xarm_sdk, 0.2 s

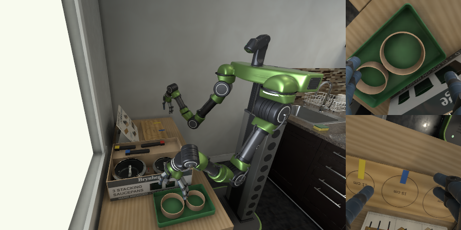R 419 -558 212, 0 0 -100, -38 93 0, 90, tips 0 -54 145, 12 53 147, -12 53 147. L 573 251 138, 1 0 -100, 71 -71 0, 126, tips 0 73 146, 12 -72 147, -12 -72 147. Base. Camera 730 784 768, -24 -88 -40, -97 25 3
right.set_servo_cartesian([419.1, -558.1, 212.5, 179.8, 0.0, -157.9])
right.set_gripper_position(607)
right.move_thumb(0.0, -54.3, 145.2)
right.move_index(11.5, 52.9, 146.6)
right.move_middle(-11.5, 52.9, 146.6)
left.set_servo_cartesian([572.5, 251.4, 137.7, 179.8, -0.4, 45.0])
left.set_gripper_position(850)
left.move_thumb(0.0, 73.0, 145.8)
left.move_index(11.5, -71.9, 146.7)
left.move_middle(-11.5, -72.4, 146.8)
base.move(0.0, 0.0, 0.0)

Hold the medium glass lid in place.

right.set_servo_cartesian([418.8, -558.0, 212.7, 179.8, 0.0, -157.9])
right.set_gripper_position(608)
right.move_thumb(0.0, -54.0, 145.1)
right.move_index(11.5, 53.5, 146.1)
right.move_middle(-11.5, 53.5, 146.1)
left.set_servo_cartesian([571.4, 251.8, 140.7, 179.9, -0.2, 45.0])
left.move_thumb(0.0, 72.9, 145.8)
left.move_index(11.5, -71.8, 146.7)
left.move_middle(-11.5, -71.5, 147.0)
base.move(0.1, 0.0, 0.0)
